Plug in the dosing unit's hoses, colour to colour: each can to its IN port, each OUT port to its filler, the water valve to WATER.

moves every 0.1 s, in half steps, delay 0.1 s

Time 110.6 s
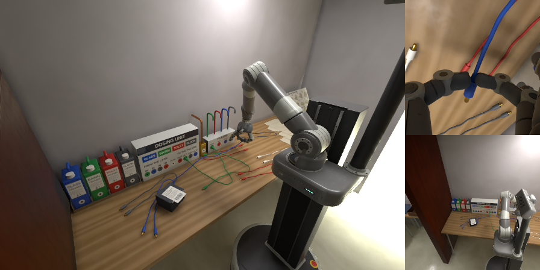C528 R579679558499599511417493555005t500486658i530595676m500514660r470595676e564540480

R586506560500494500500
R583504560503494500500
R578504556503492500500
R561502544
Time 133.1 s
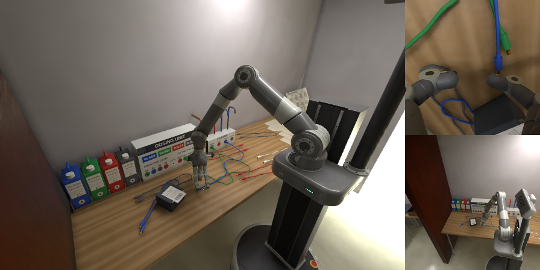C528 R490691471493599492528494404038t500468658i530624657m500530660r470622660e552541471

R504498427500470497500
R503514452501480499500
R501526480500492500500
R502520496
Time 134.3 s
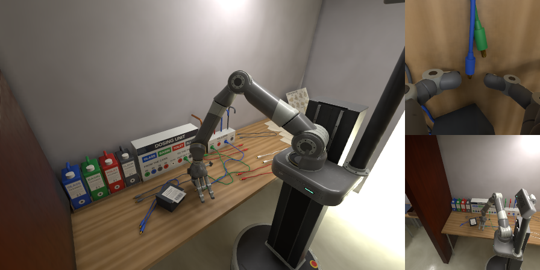C528 R490701455497600491549493413030t500473658i530624657m500526660r470621660e544546466

R501528501m500496501
R500516500t500503500m500496501
Rt500503500m500495500
Rt500503500m500495500
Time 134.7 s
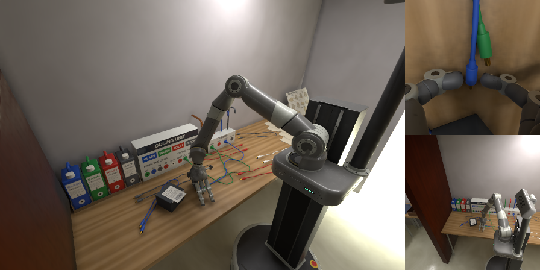C528 R490706455497600491549493413023t500475658i530624657m500522660r470621660e541551467

Rt500504500m500495500
Rt500504500m500495500
Rt500504500m500495500
Rt500504500m500495500
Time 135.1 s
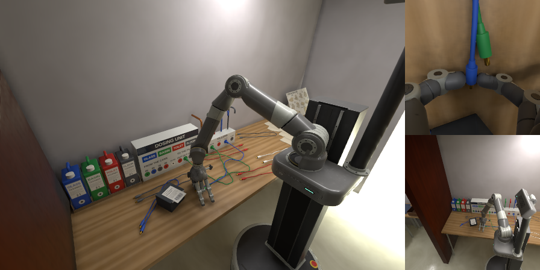C528 R490706455497600491549494413013t500479658i530624657m500515660r470621660e541551466

Rt500501499m500496498r500503497
Rt500506496i500497503m500489493r500500499
Rt500510493i500493506m500482488r500497503
Rt500512493i500491508m500481488r500494505
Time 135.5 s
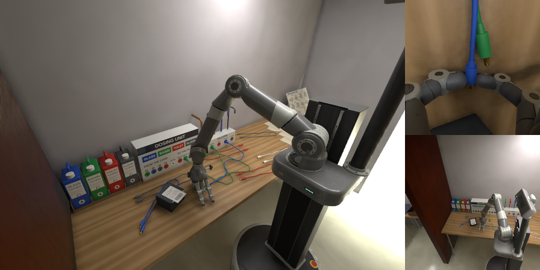C528 R491706455497600491549494413010t500480658i530623658m500513660r470619662e541551466

Rt500513494i500492507m500480489r500494505
R500500503t500512494i500492506r500493505
R495498512500506500500i500493505r500494504
R489494521500512500500i500494504r500496503
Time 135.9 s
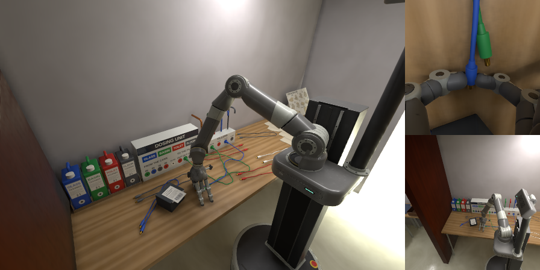C528 R490706455497600491549494413008t500481657i530613667m500513660r470611668e541551467

R486496529500516500500i500494504r500495503
R484500533500516500500
R486502532500516500500i500496503r500498501
R487502525500514500500r500497501
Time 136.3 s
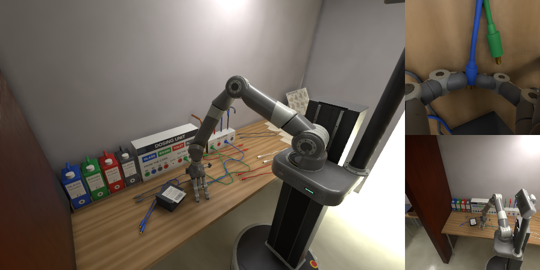C528 R487705462496600491538493408008t500481657i530608670m500513660r470605672e542552469

R494502514i500498501r500497502
Ri500499500r500496502
R500500500r500495502
Ri500496502r500498501
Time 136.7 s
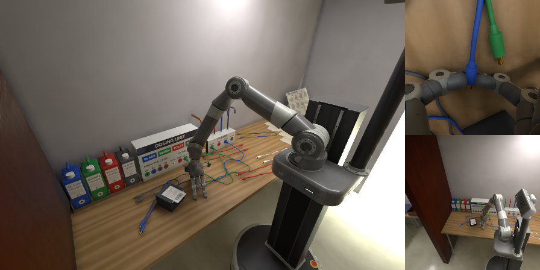C528 R486706465496600491533493406008t500481657i530608670m500513660r470603673e542554470

Ri500493504r500496502
Rt500509495i500495503m500485491
Rt500503499i500499500m500494498r500499500
Rt500499500i500502499m500501500r500501500
Rt500498500m500502500
Rt500497499i500501500m500503499
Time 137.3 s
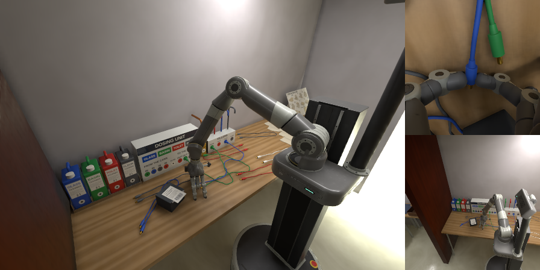C528 R486705464496600491533493406010t500480658i530606671m500513660r470600674e542554470

Rt500496499m500503499r500501499
Rt500494500i500508494m500508500r500504498
Rt500497500i500511492m500506500r500516489
Rt500499500i500513490r500516488
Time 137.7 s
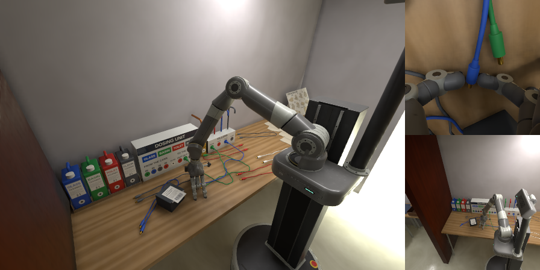C528 R486706465496600491533493406018t500476657i530609669m500518660r470603673e542554470

Ri500510492r500510493
Rr500507495
Rt500501501i500503497
R501500501i500502498r500505495
